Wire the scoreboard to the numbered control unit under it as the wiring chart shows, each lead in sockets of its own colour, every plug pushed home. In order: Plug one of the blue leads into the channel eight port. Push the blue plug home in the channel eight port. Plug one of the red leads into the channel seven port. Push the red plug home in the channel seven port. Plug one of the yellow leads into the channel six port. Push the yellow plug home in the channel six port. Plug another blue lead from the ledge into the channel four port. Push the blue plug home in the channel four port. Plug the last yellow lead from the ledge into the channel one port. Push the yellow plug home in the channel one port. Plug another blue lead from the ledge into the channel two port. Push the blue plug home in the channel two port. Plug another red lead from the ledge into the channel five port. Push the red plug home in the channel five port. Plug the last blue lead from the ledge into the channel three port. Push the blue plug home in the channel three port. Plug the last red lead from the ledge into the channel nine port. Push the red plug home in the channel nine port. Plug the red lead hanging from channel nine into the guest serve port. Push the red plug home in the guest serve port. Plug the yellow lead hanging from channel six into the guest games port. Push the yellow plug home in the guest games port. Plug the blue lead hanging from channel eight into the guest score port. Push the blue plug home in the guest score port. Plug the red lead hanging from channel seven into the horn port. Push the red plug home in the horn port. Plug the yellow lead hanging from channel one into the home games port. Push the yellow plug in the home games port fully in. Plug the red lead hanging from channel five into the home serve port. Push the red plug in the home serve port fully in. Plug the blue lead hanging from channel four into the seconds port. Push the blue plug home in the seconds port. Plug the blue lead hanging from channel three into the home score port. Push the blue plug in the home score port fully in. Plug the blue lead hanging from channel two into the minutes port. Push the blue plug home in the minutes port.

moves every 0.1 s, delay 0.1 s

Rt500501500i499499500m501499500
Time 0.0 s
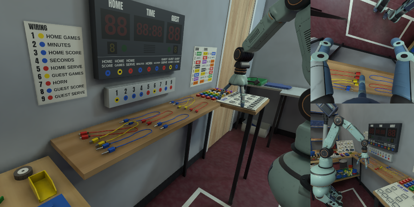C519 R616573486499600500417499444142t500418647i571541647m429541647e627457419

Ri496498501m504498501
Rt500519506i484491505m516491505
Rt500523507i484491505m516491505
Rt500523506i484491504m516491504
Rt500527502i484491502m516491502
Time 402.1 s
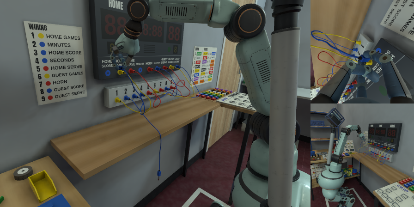C519 R462531439467587536441451564021t500528600i513504646m487504646e569485406

R489512512
R494506507500498500500
R497503503500499500500
hold
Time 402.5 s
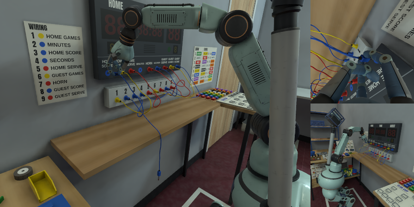C519 R457537445466589530433454559021t500528600i513504646m487504646e564489409

hold
hold
R499503503503498504500
R497505504506496507500
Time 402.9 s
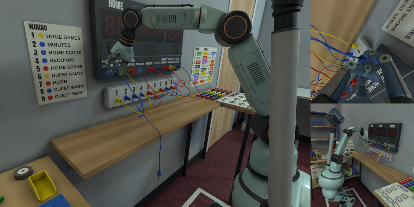C519 R457538445466589530433454559021t500528600i513504646m487504646e563489409

R497503503505496505500
R496501502
R496500503
R497500504
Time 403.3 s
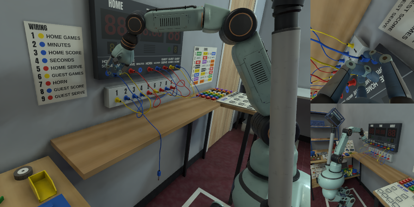C519 R455539447459585533434447553021t500528600i513504646m487504646e566487409

R497500503
R497500503
hold
hold
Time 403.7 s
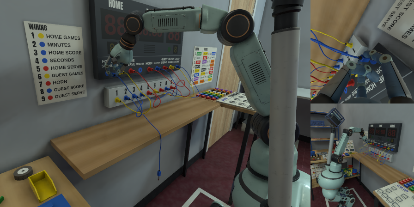C519 R454539448459585533434447553021t500528600i513504646m487504646e565488410

hold
hold
hold
R497500503
R494499505
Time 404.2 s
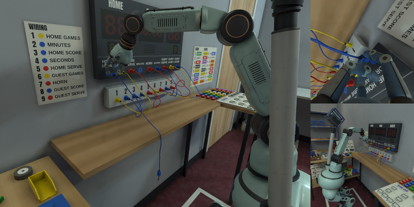C519 R454539448459585533434447553021t500528600i513504646m487504646e565488410

R491499507
R492498508
R494499506
hold
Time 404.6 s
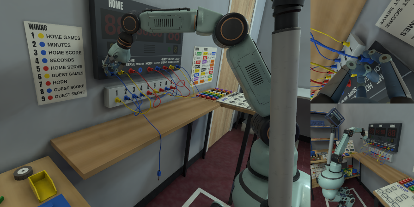C519 R451538451459585533434447553020t500528600i513502646m487502645e561490411

hold
Ri506504499m494504499
hold
Rt500500501i506504499m494504499
Ri507505499m493505499
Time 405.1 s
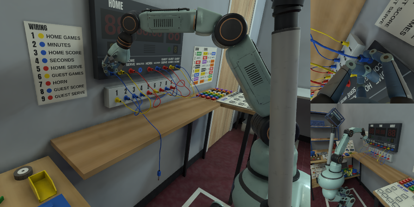C519 R450538451459585533434447553025t500528600i516504645m484503644e561491411

Rt500500502i508507501m493507502
Ri505507502m495507503
Ri502505502m498505503
hold
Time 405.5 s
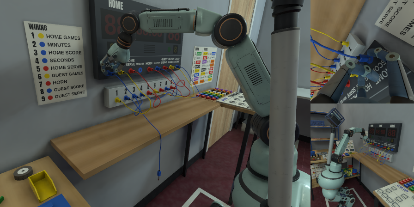C519 R450538451459585533434447553037t500528602i524511645m476510645e561491411

Ri499501501m501501501
hold
hold
hold
R502500498499501500500
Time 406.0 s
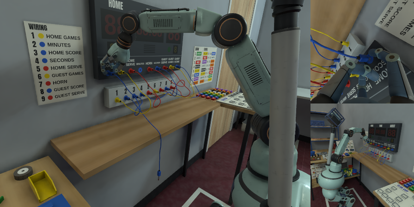C519 R450538451459585533434447553038t500528602i523513647m477513647e561491411

R504500496499502499500
R507499493498503498500
R509498491498504497500
R509498492498504498500
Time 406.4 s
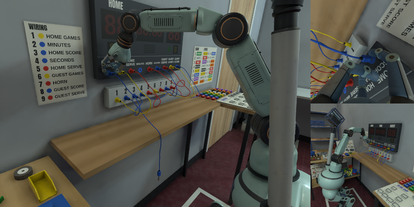C519 R453538449461586533435449556038t500528602i523513647m477513647e562490410

R506499494499503498500
R503500497499501499500
hold
hold
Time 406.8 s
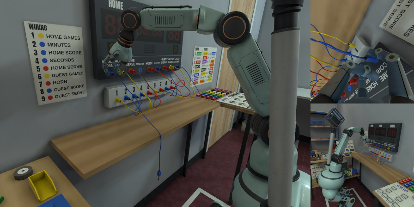C519 R455538447464587533435451559038t500528602i523513647m477513647e562490409

Ri492496500m508496500
Ri493496501m507497501
Ri493496501m507497501
Ri493496500m507496500
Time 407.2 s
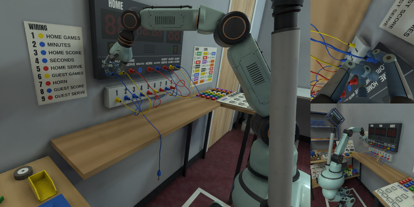C519 R455538447464587533435452559030t500528602i518510647m482510648e562490410

Ri492495499m508495499
Ri491495498m509494498
Ri492496498m508496498
Ri495497498m507496497
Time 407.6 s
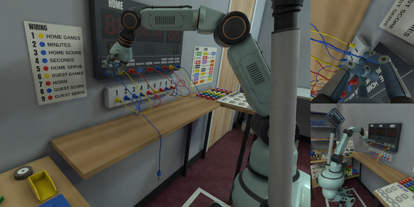C519 R455538447464587533435452559018t500528602i510505647m490505647e562490410

Ri492495497m510495495
Ri489494495m513494494
Rt500500498i488494494m514494493
Rt500500497i485495492m515495491
R500501500i484496491m516496491
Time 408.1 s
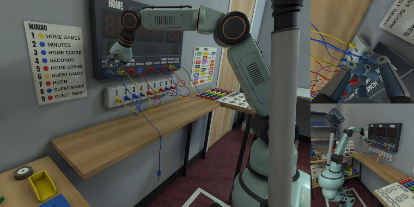C519 R455538447464587533435451559015t500528602i509503647m492503647e562490410

R497501503i484497491m516497491
R493502506
R490502509
R489501511t500500502i496504500m504504500
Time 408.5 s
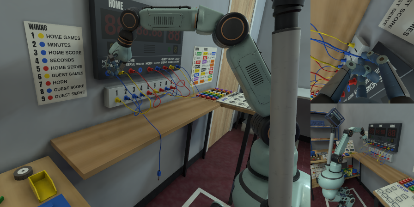C519 R454538448464588532435452559014t500528599i508500646m492500646e561491410

R487501512i494510500m506510500
R486502513t500500502i496511502m504511501
R490502509i496512502m504511502
Rt500500498i498512503
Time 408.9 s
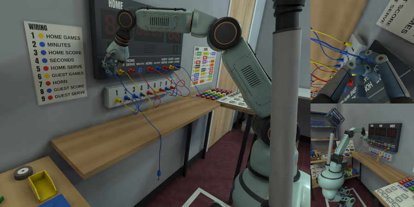C519 R450537451465588532435452559016t500528602i508495644m491495644e556494411

R494502506i500513504m503512503
hold
Ri507504501m493504501
Ri506504500m494504500
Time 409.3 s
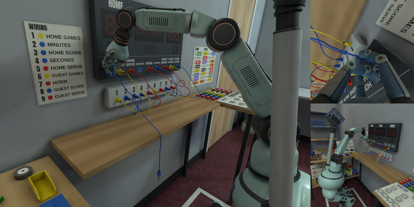C519 R450537451465588532435452559017t500528600i509494644m491494644e556494412

Rt500500501i506505500m494505500
Ri504509500m496509500
Rt500500502i502511500m499513500
Rt500500502i502511499m498514502
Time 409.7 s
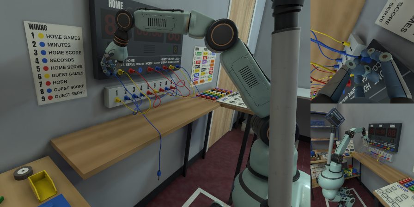C519 R449538452465588532435452559023t500528600i515499643m487492639e555495412

Ri506509501m494516506
Rt500500498i511507503m490515506
Rt500499497i513503504m486509505
Ri506502503m491504503
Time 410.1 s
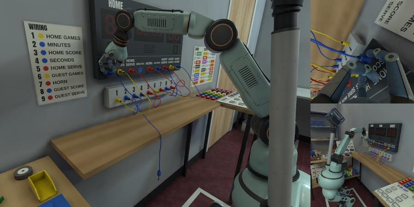C519 R449538453464588533435452559034t500528601i522509644m480511645e555495412

Ri500502502m498500501
Ri496503501m502500500
Rt500501501
Rm502501500
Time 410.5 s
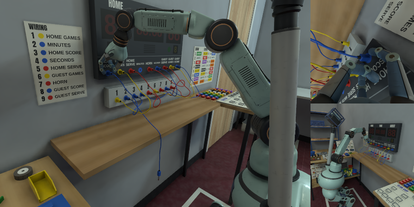C519 R449538453464587533435452559039t500527599i524512647m475512647e555495412

R501497499t500501502i499501500
R504493496500500499500t500500503
R512490490502498496500t500500502
R521490483503495492500
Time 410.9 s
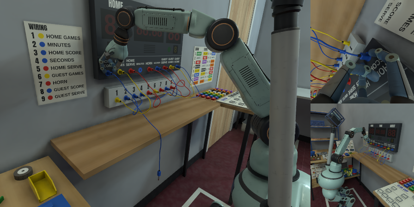C519 R450536452465588533435452559038t500528602i523513647m477513647e555495412

R531493474505493488500
R539498468506491484500
R545504463507488481500
R548509462508485478500
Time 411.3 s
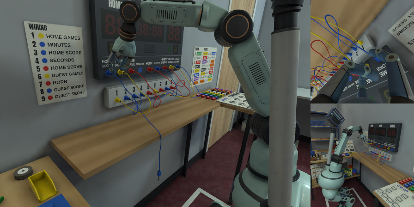C519 R465534440478591536420462546038t500528602i523513647m477513647e563489407

R549515464509483475500
R546520468510482475500
R542526473510481474500
R540530476509480474500
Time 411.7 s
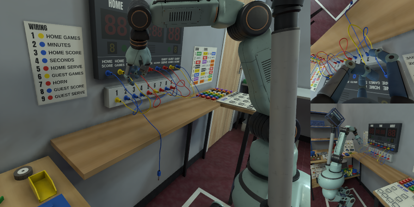C519 R485541425498589546402488518038t500528602i523513647m477513647e573483403

R535537481509479474500
R530541485508479475500
R526547489508478475500
R521552492507478476500
